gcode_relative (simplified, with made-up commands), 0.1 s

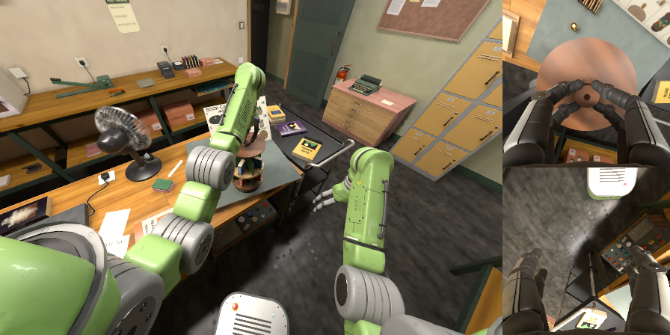R 469 -248 214, 0 0 -100, 0 100 0, 126, tips 18 -74 147, 18 74 147, -18 74 147, -18 -74 147. L 661 132 337, 4 8 -100, 90 -44 0, 11, tips 19 14 145, 18 -12 145, -18 -16 144, -18 18 145. Base. Head 10 48. Camera 113 13 792, 66 12 -75, 17 -98 0

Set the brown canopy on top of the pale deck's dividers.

T2 G91 G1 X0.1 Y0.6 Z-1.8 A0.0 B0.0 C0.0 S0.5
T2 M100 (index) 0.0 0.1 0.9
